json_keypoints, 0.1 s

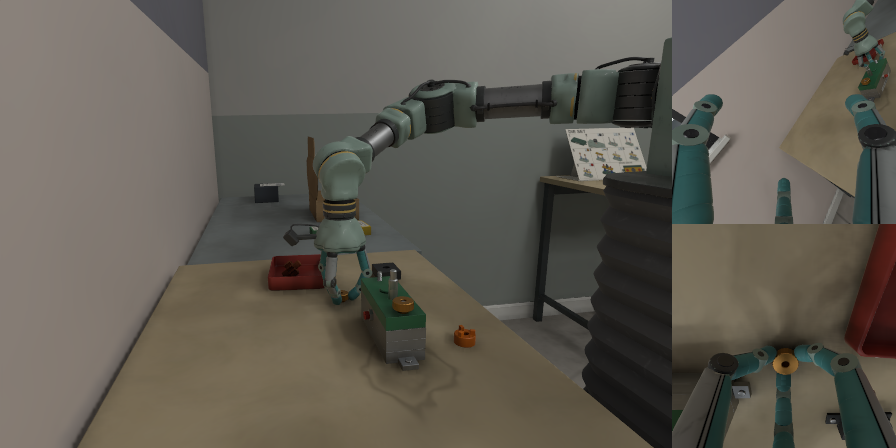R 571 -305 16, 0 0 -100, -54 -84 0, 24, tips 0 -18 146, 18 11 146, -18 10 146. L 417 308 325, 79 -61 -11, -61 -76 -21, 142, tips 0 82 147, 71 -41 147, -71 -41 147. Base. Camera 725 466 337, -18 -96 -23, -98 19 -2
{"right": {"points": [570.5, -304.8, 136.4, 582.7, -286.4, 16.5, 558.7, -323.4, 16.4], "thumb": [0.0, -18.4, 146.3], "index": [18.3, 11.5, 146.3], "middle": [-17.7, 9.6, 146.0]}, "left": {"points": [322.4, 381.3, 338.2, 367.0, 246.9, 307.9, 466.7, 369.9, 342.5], "thumb": [0.0, 82.0, 146.6], "index": [71.1, -41.0, 146.5], "middle": [-71.1, -41.0, 146.5]}, "base": [0.0, 0.0, 0.000]}

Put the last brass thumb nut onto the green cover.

{"right": {"points": [570.9, -304.9, 155.4, 579.1, -292.7, 35.4, 563.2, -317.4, 35.4], "thumb": [0.0, -5.9, 140.8], "index": [2.1, 1.2, 138.2], "middle": [-2.7, 2.1, 138.3]}, "left": {"points": [322.2, 381.2, 338.2, 366.8, 246.7, 308.0, 466.5, 369.8, 342.5]}, "base": [0.1, 0.1, 0.000]}
